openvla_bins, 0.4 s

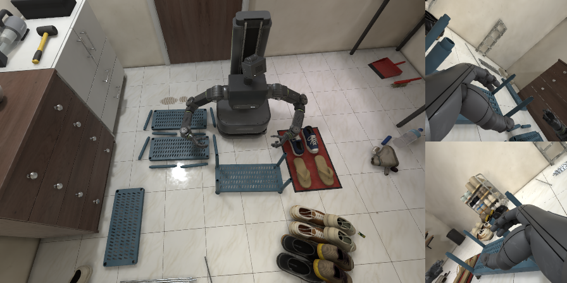R -45 6 1462, 100 -1 -3, -1 87 -49, 38, tips 13 14 104, 20 65 106, 5 64 105, -8 33 56, -18 33 50. L 443 -7 1455, -100 -6 7, 8 -87 48, 56, tips 12 -5 105, 20 -73 106, 6 -73 105, -9 -34 56, -18 -33 50. Base. Camera 1559, -3 -49 -87

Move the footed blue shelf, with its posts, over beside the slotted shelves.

128 128 128 128 128 128 121 128 128 128 128 128 128 128 128 128 128 128 128 128 128 128 128 128 128 128 128 128 175 128 128 128 128 128 128 128 128 128 128 128 128 128 128 128 138 128 127
